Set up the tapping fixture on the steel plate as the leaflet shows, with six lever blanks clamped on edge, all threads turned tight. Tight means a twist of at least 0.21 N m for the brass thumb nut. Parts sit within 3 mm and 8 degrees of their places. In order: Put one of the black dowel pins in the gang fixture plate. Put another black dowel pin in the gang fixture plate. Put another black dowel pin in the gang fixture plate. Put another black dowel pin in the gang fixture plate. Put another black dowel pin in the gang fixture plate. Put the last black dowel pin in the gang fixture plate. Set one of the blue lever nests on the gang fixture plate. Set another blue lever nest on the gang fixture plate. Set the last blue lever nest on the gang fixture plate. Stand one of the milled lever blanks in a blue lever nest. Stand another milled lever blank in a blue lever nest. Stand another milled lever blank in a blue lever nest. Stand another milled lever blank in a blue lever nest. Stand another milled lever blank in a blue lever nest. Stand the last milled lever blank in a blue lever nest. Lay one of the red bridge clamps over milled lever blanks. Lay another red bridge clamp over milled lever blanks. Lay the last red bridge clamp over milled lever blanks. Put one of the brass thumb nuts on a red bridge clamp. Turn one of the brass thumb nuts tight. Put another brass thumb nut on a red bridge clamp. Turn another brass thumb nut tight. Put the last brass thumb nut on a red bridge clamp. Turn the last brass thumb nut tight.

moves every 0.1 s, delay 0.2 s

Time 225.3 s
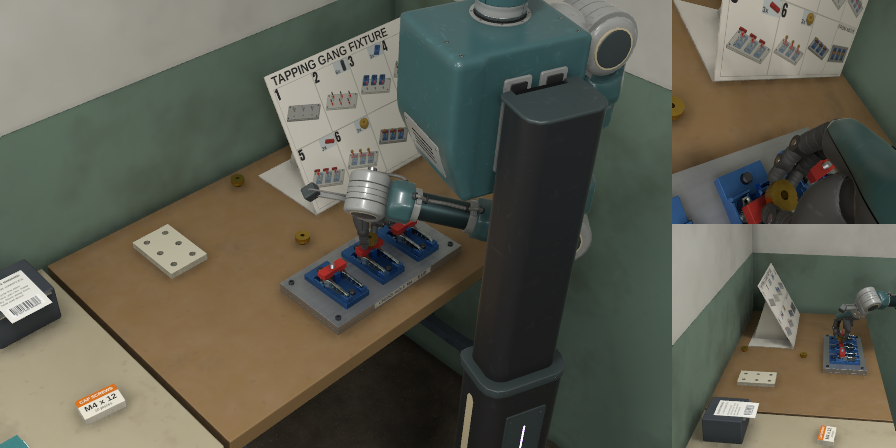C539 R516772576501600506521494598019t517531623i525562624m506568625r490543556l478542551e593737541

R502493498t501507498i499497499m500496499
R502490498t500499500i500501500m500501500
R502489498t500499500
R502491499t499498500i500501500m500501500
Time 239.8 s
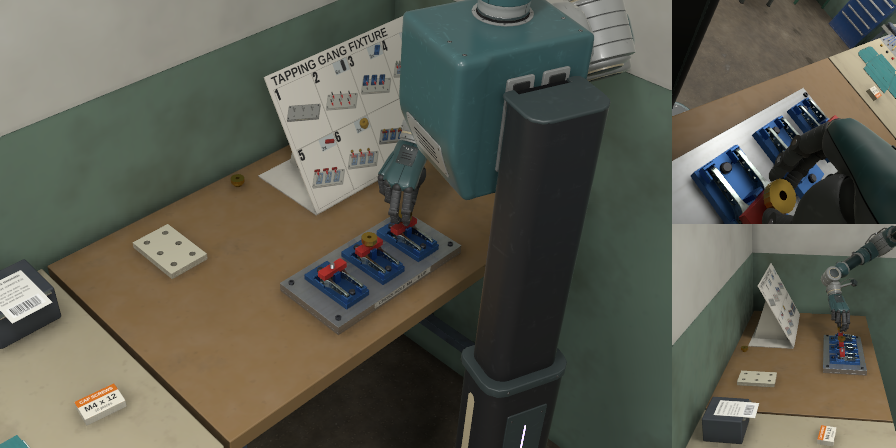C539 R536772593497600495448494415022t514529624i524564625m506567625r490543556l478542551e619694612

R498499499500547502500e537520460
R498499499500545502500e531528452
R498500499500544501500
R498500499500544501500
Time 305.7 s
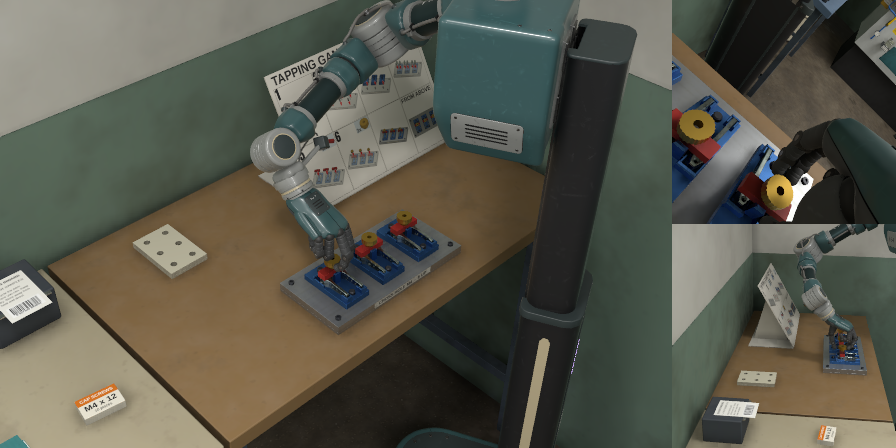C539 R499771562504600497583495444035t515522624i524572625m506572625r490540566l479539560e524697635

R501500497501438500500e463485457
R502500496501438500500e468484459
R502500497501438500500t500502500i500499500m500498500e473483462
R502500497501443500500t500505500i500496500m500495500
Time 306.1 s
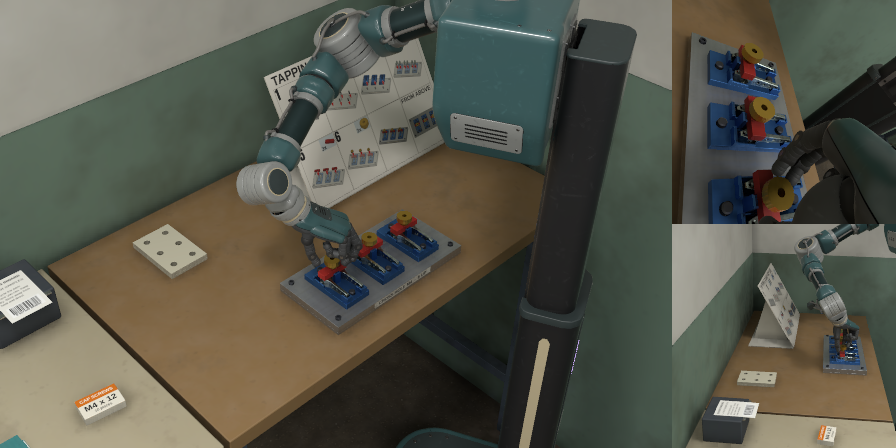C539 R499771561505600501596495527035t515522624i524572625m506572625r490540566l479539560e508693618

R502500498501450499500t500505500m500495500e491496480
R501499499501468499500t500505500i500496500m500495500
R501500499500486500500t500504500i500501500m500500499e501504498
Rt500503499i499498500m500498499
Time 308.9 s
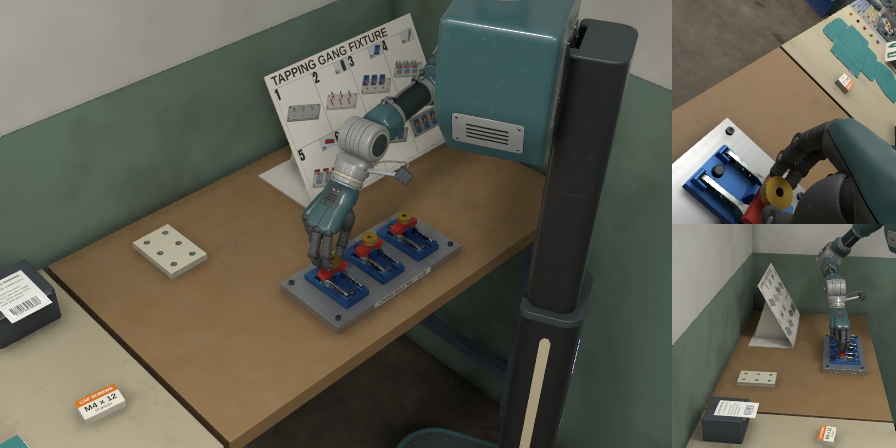C539 R501772562498600497433496426022t516530624i524567625m506566625r490543556l478542551e568710644

R499498498500559501500t501515495i499493498m499492497
R499498498501561501500t501518494i499493498m499491496e538533409
R499498498501562501500m500492497
R498499499501562501500t501519494i499491498m500491497e506518408
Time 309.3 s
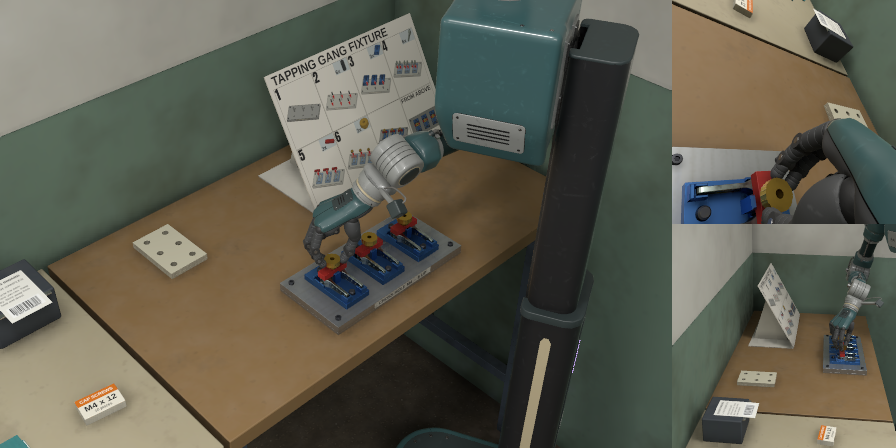C539 R501772561496600499400496496022t516529624i524567624m506566625r490543556l478542551e590726620

R498499499501561501500t501514496i499493499m500493498e490511416
R497499499501556501500t500505499i500498500m500498499
R497499499501544500500t500499500i500501500m500501500e474502452
R498499500501510500500i500502500m500502500e485503501
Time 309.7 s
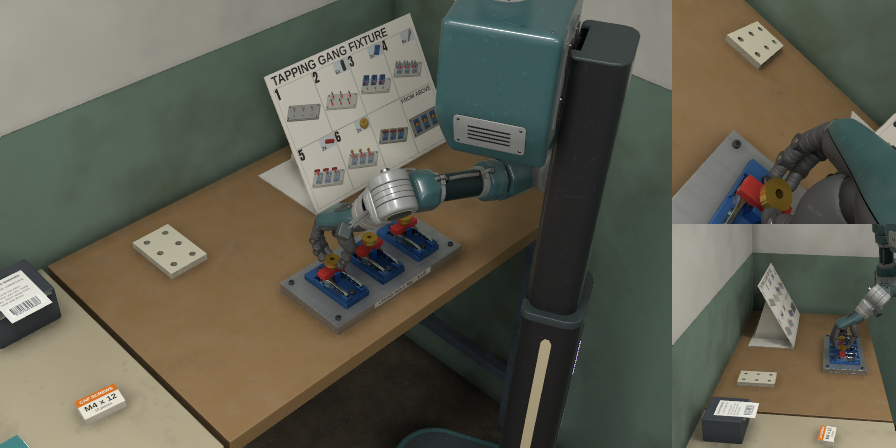C539 R501772561497600503432495573022t516529624i524566625m506565625r490543556l478542551e595734583

R499499501501475500500t501499500i500503500m500502500
R501500501500451499500t501499500i500504500m500503500
R501500500500442499500i500502500
R500499500501438500500t499500499i500499500
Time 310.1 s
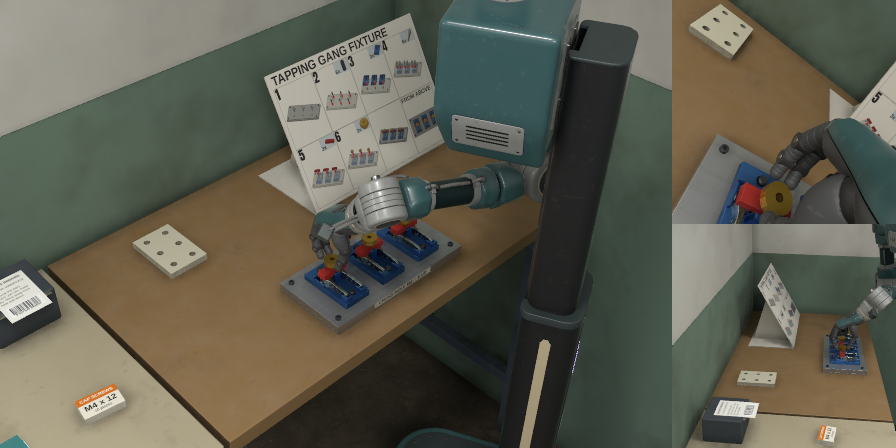C539 R500771561497600504434495575028t516525624i524569625m506567625r490543556l478542551e590735579

R500499499500437500500
R500499499500436500500e473466595
R500499499499437500500t499499500i500501500m500501500r500499502l500499501
R500499500499441500500t499498501m500502500r500500504l500500503
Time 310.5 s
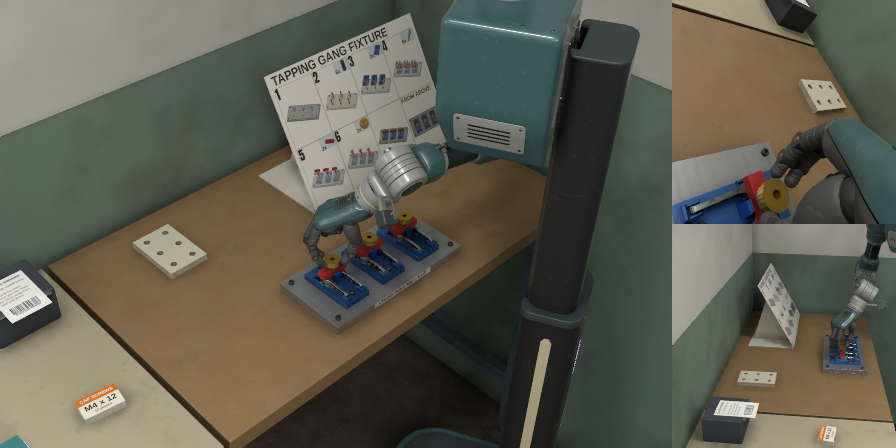C539 R501772562495600501400495500029t516525623i524569625m506570625r490543556l478542551e592730611

R500499499499446499500i500502500r500500504l501498505
R500499499500449499500r500499503l500499503
R500499500500451500500t500499500i499502500r500499502l501498504
R499500501499452500500r500497504e444464519
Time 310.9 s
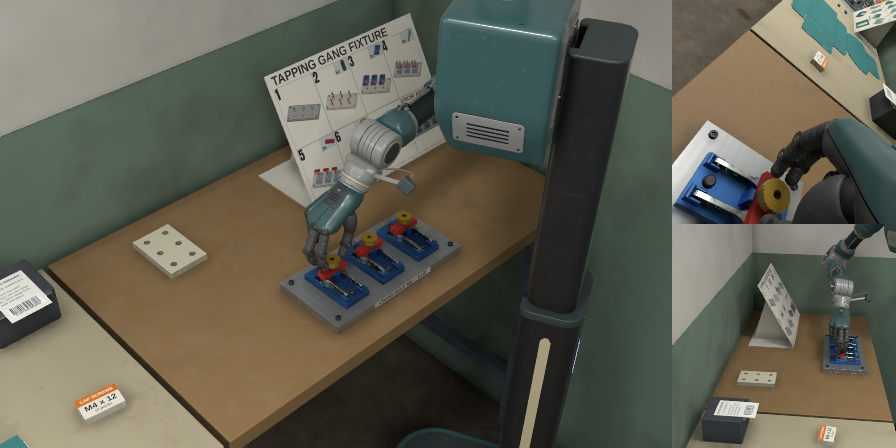C539 R500772562497600497430496428033t515523624i524570625m506571625r490543560l478541555e573714641

R499500501499452499500r500499505l501499503
R499499499500451499500r500499503
R499499498500447500500r500500502l500500501
R499500498500443499500l500500501
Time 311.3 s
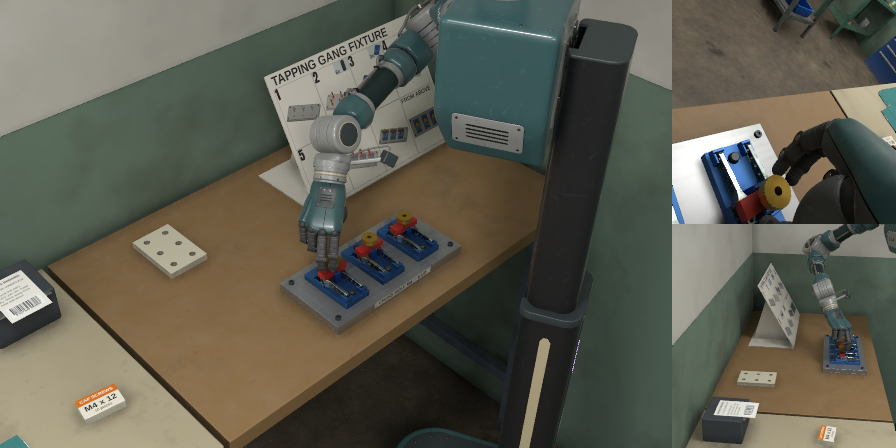C539 R500772562500600496490496401035t515522624i523572625m506572625r490540565l479539558e551700649

R499500497500439499500
R500499497500438499500
R500499497500438499500
R500500497501438500500e454492456
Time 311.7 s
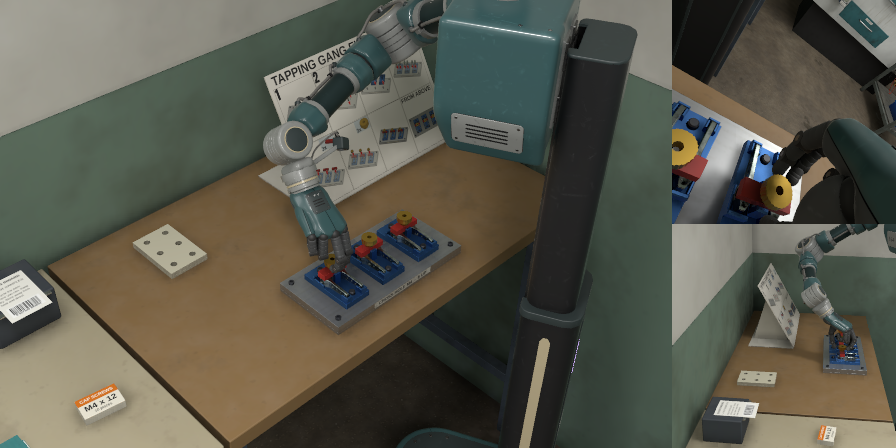C539 R500772562503600496565495424035t515522624i523572625m506572625r490540566l479539560e531698640

R501500497501438500500
R501500497501437500500e461485456
R502500498501437500500e465482459
R501500498501438500500
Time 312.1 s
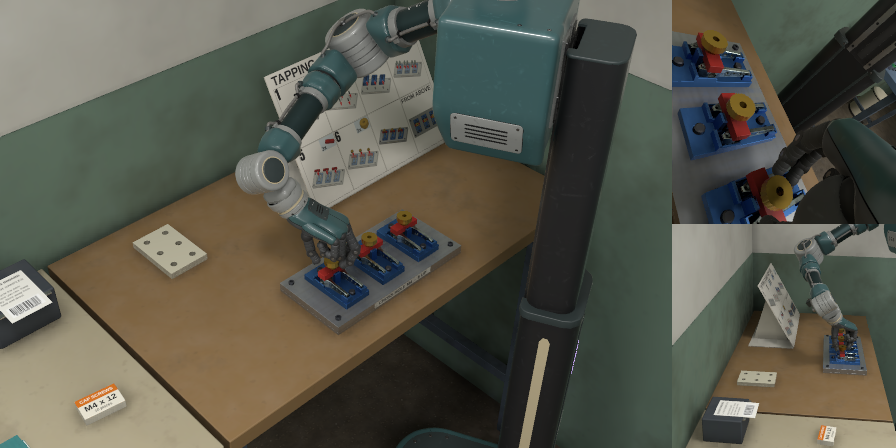C539 R499772561505600500600495499035t515522624i523572625m506572625r490540566l479539560e513696623

R502500498501442499500t500504500i500496500m500496500
R502500498501447499500
R502500499501461500500t500504500m500496500
R501499499500481501500t500504500i500502500m500501500
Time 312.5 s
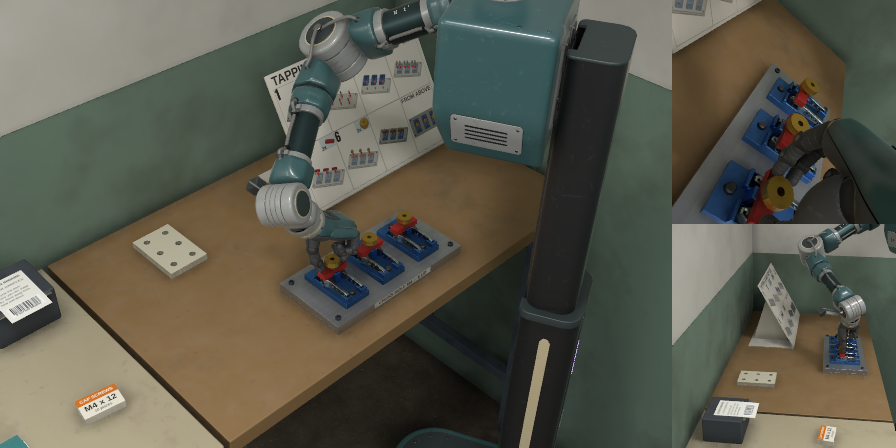C539 R500772561504600504567495574031t515524624i523570625m506570625r490540566l479539560e502690609

R500500500500495500500i500502500
R500500500t500499500i500499500m500499500
R501500499t500504499i500496500m500495499r500500499l500500499
R501500499500510500500t501509497i500493499m500493498r500500497l501500497
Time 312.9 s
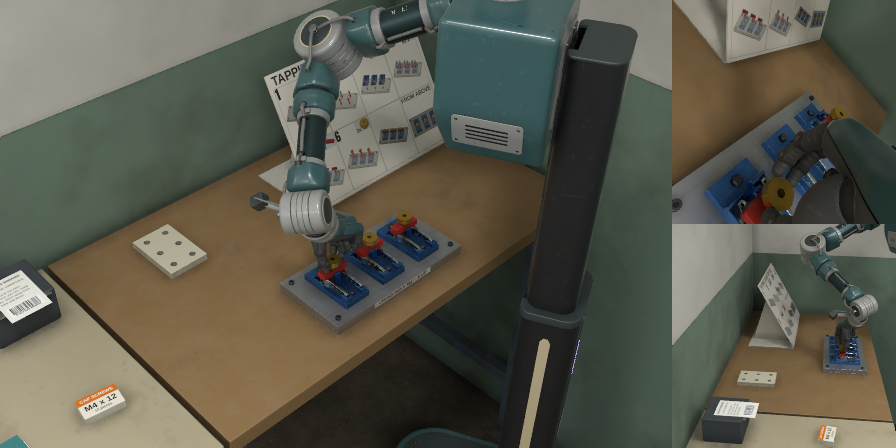C539 R499772561503600505546495589028t515528624i523571625m506570625r490540566l479539560e499687605

R500500499500527500500t501508498i500496499m500495498
R499500500500544500500t501508498i499496499m500494498r500500497l501501497
R499500501500555501500t501509498i499495499m500493498r500500497l501501497
R499500501500560501500t501511497i499493498m500492497
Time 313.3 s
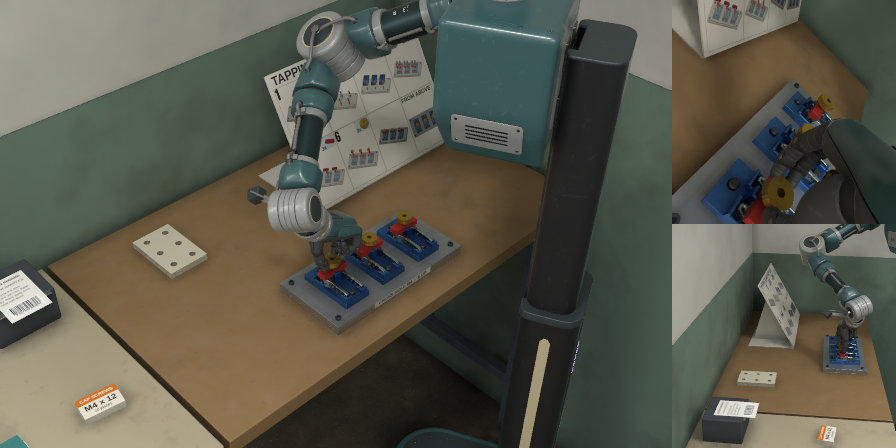C539 R500772561504600504565494575023t515530623i524568625m506568625r490540563l479539557e500689606

R499499501500561500500r500500497l500500498
R499499501499561500500t501513496i499493498m500491497l500500498e531510540
R499499501499562500500t502515495i499492498m500490497r500501497l500500498
R500499501500562501500t502517495i499491498m500489497l500501498
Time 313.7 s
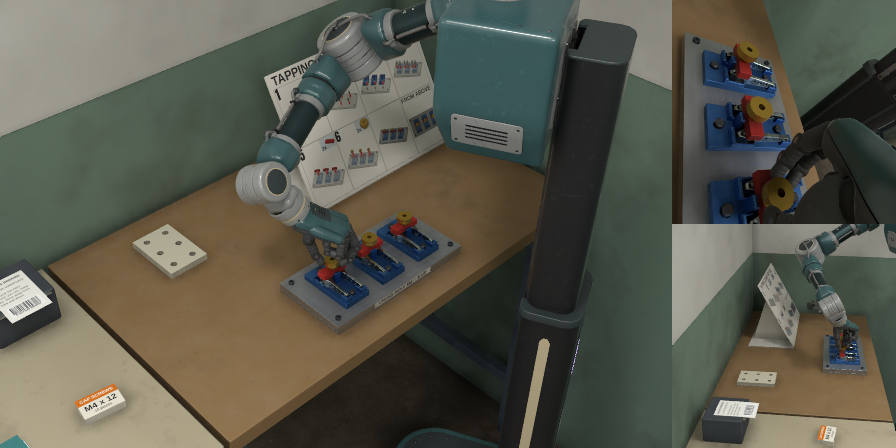C539 R499772562506600501600494502022t515530623i524568625m506568625r490540560l479540554e509695618

R500499501500561501500m500488496e546505543
R500499501499561501500r499501499l500501499
R500499501499561501500l500501499
R501498500499559501500
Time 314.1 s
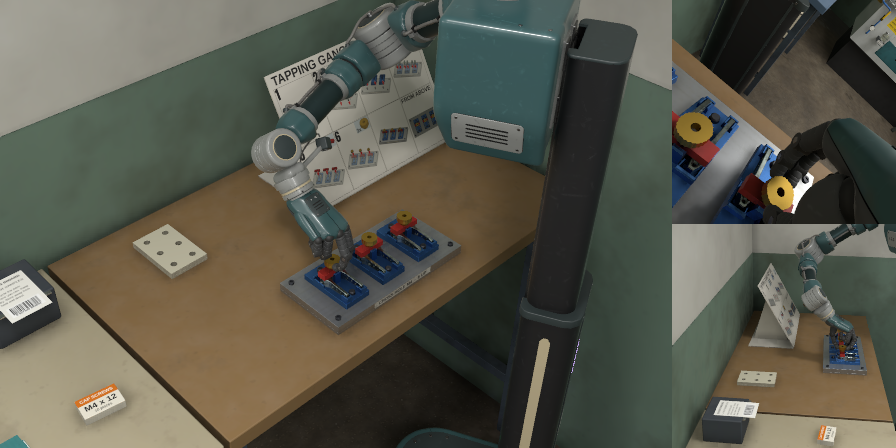C539 R500772562504600497567495426021t515531623i524568625m507568625r490541557l479541552e526698635

R501498499499555501500i498490497r500501499e553506521
R501498499499552501500e553511512
R501498499500550501500
R501498498500548501500
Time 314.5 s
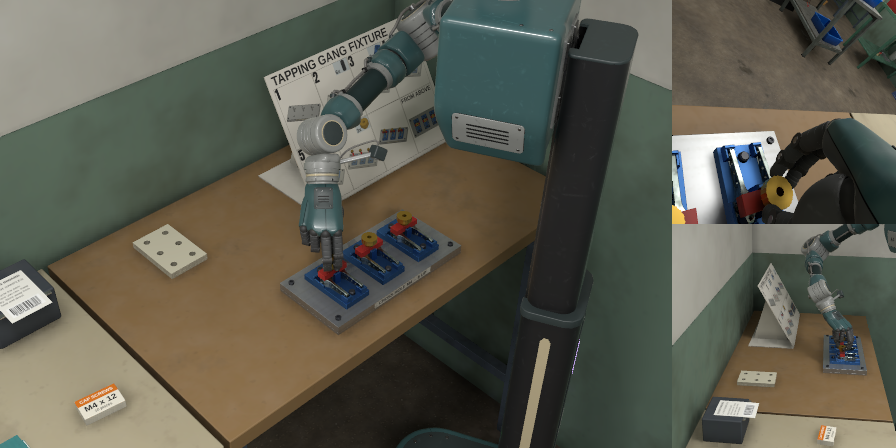C539 R500772562501600495492495400021t516531624i525568625m507567625r490542556l478542551e547700647

R500498498500547501500
R500498497500549501500
R500498498500552501500
R499499498500556502500
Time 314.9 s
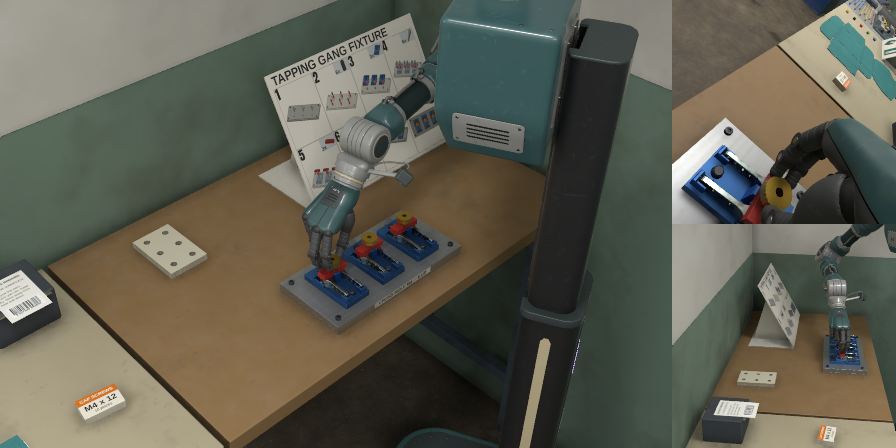C539 R501772562498600496431496427022t517530624i524567625m507567625r490542556l478542551e567709645

R499499498501559502500
R498499498501561501500t500518494i498492498m499491496r500501499
R498499499501562501500e523528403
R498499499501562501500e504519410
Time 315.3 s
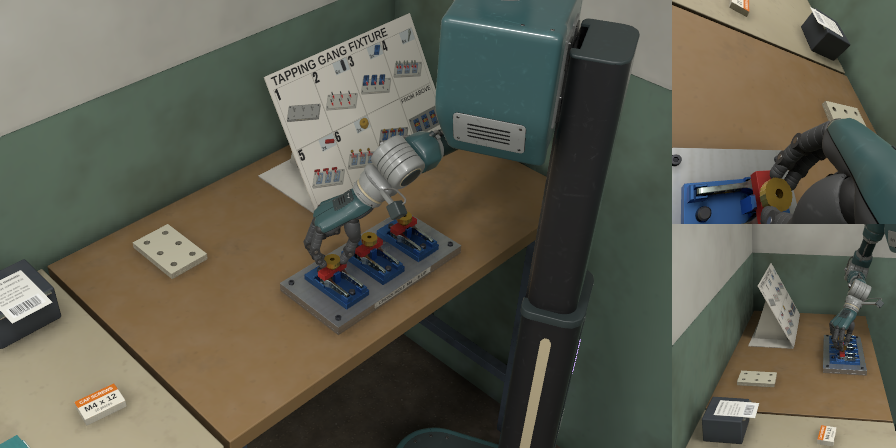C539 R501772561495600499400495498022t517530624i524567625m507566625r490542556l478542551e589726621

R497500500501561500500t500513496i499495499m500494498
R497500500501555500500t500504499i500498499m500498499e482505425
R497499500501542500500t501500500i500501500m500501500e476503455
R498499500501507500500t500499500i500502500m500502500e486503507
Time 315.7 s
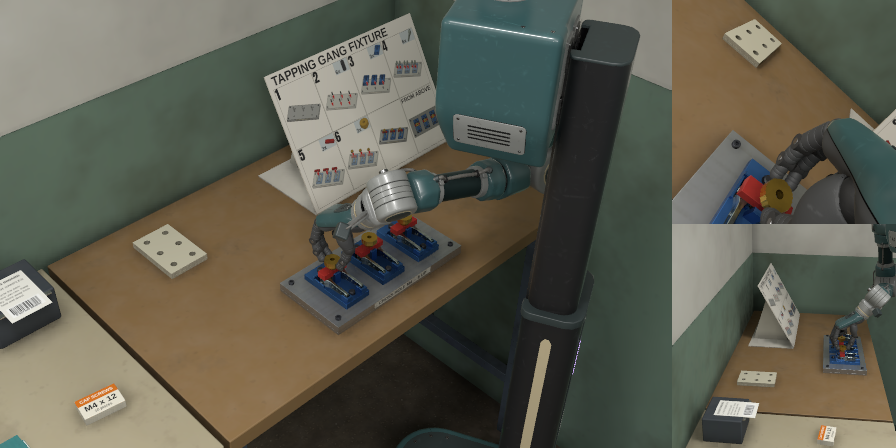C539 R501772561497600503433496574022t516528624i524566625m506565625r490543556l478542551e593734585

R499499501501473500500t500499500i500503500m500502500
R501500501501449500500t501499500i500503500m500503500
R501500500501440500500t500499499i500503500m500504500
R500499500500437500500t499500499i500501500
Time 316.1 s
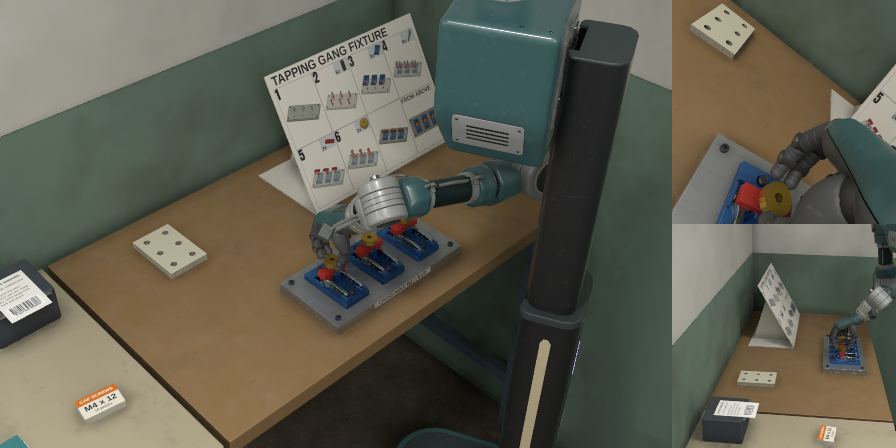C539 R500772561497600504433495574029t517524625i524569625m506567625r490543556l478542551e589735581

R500499499500437500500
R500499498500436500500i500499500
R500499498500437499500t499499500i500500501r500498502l500499501
R500499499500441499500t499498500r500498506l501498505
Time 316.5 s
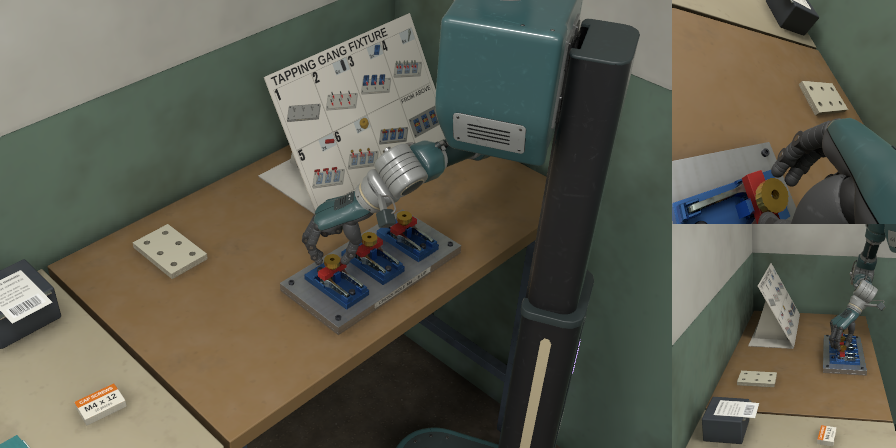C539 R501772562495600501400495498032t516524624i524570625m506571625r490543556l478542551e590729614

R500500500499445499500i500501500m500501500r500499505l500499504
R500500500499449499500t499499501i500501500r500499503l500499503
R499499501499453500500r500500502l500500502
R499499500499454500500r500500502
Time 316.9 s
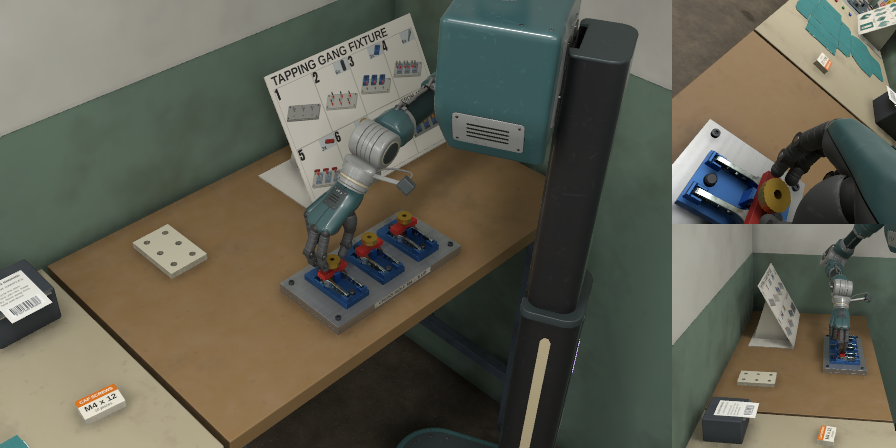C539 R500772562497600497432496427034t516522624i524571625m506571625r490541561l478540555e572713642

R499499500500454500500r500500502
R499500500500453500500r500500502l500500502
R500500499500449499500r500500502
R500500498500444499500r500500502
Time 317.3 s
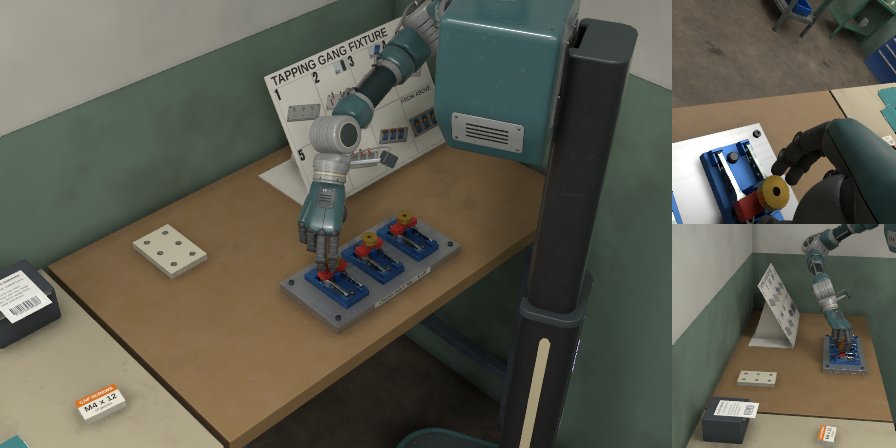C539 R500772562499600496490496401034t515522625i524571625m506572625r490541563l478540557e549698649

R499499498500440499500r500500502l501500501
R499499498500438499500
R500500498501438500500
R500500497501438500500l500499501e453492456
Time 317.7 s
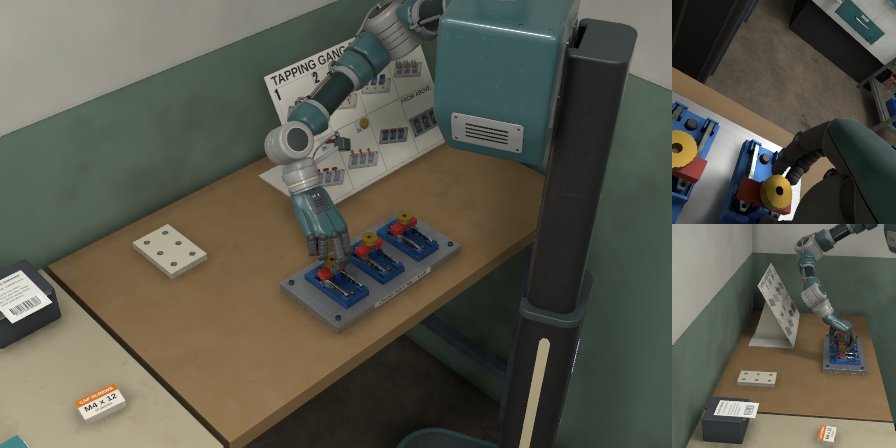C539 R499772562503600496563495422035t515522625i524572626m506572625r490541565l478540559e530696641

R501500498501438500500r500499500
R501500498501437500500
R501500498501438500500e469488458
R501500498501438500500
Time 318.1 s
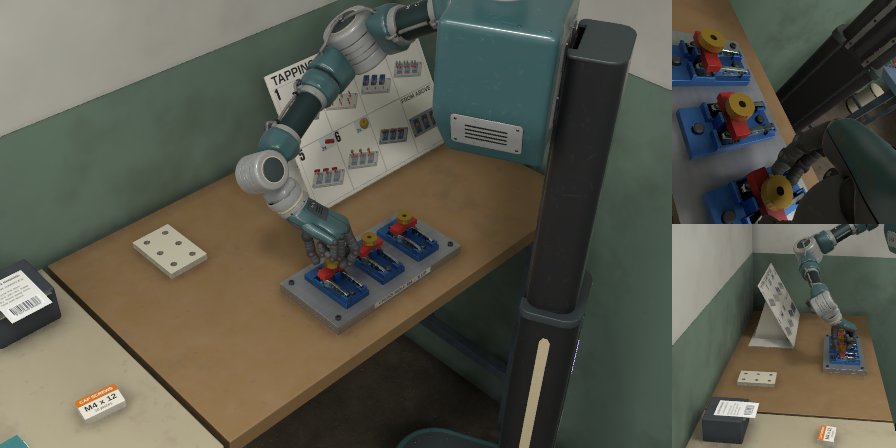C539 R499772561505600499600495497035t515522625i524572625m506572625r490540566l479539560e512694624

R502500499501441500500t500506500i500495500m500496501
R503500499501446500500
R501499499501460500500t500506500i500494500m500495500
R501499499501479500500t500501500i500498500
